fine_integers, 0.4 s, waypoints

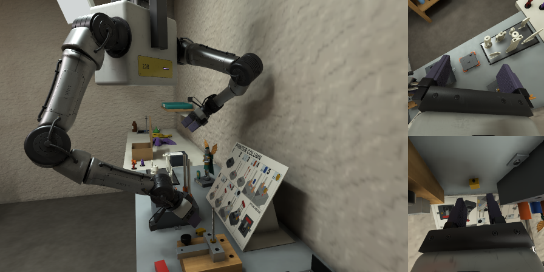R 308 -118 69, 28 57 -77, -90 44 -1, 41. L 57 277 322, -65 -40 -64, -20 91 -37, 94. Camera 725 -807 505, -46 87 -18, 88 47 0
30816,-11781,6921,-13368,21318,4717,4119,5666,27748,32228,591,-23314,5457,9400

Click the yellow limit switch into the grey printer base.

31866,-9705,2355,-13088,21428,4712,4119,5694,27753,32234,590,-23317,5458,9400
